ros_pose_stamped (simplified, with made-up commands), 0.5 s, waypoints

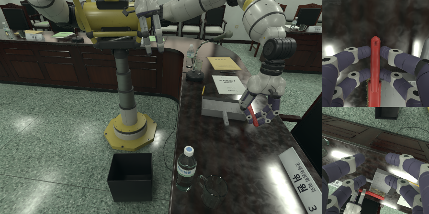R 573 243 1104, 27 16 -95, -96 4 -27, 46, tips 29 -36 235, 29 36 235, -29 36 235, -29 -36 235. L 815 725 821, 8 -1 -100, -32 -95 -2, 16, tips 30 20 234, 29 -21 234, -29 -21 234, -29 20 234. Camera 1411 183 1359, -80 9 -59, 11 99 1
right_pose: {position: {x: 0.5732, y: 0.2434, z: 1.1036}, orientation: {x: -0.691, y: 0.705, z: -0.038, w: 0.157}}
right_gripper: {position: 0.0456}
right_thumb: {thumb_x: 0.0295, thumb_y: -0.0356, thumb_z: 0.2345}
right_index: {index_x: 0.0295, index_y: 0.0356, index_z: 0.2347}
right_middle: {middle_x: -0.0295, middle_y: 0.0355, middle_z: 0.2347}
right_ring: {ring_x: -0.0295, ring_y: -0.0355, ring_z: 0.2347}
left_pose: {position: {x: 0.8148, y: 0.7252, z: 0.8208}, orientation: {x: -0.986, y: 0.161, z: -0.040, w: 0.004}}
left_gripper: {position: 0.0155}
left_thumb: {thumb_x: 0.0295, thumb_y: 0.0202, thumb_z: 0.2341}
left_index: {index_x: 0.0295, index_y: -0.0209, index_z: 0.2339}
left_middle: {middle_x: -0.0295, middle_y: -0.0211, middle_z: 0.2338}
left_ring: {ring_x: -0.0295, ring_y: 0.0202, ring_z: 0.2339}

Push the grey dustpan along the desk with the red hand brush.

right_pose: {position: {x: 0.6410, y: 0.2912, z: 0.9998}, orientation: {x: -0.846, y: 0.470, z: -0.051, w: 0.246}}
right_gripper: {position: 0.0457}
right_thumb: {thumb_x: 0.0295, thumb_y: -0.0358, thumb_z: 0.2349}
right_index: {index_x: 0.0295, index_y: 0.0359, index_z: 0.2348}
right_middle: {middle_x: -0.0295, middle_y: 0.0359, middle_z: 0.2348}
right_ring: {ring_x: -0.0295, ring_y: -0.0359, ring_z: 0.2348}
left_pose: {position: {x: 0.8023, y: 0.5897, z: 0.8217}, orientation: {x: -0.980, y: 0.198, z: -0.035, w: -0.004}}
left_gripper: {position: 0.0008}
left_thumb: {thumb_x: 0.0295, thumb_y: 0.0013, thumb_z: 0.2262}
left_index: {index_x: 0.0295, index_y: 0.0057, index_z: 0.2223}
left_middle: {middle_x: -0.0295, middle_y: 0.0059, middle_z: 0.2223}
left_ring: {ring_x: -0.0295, ring_y: -0.0060, ring_z: 0.2222}
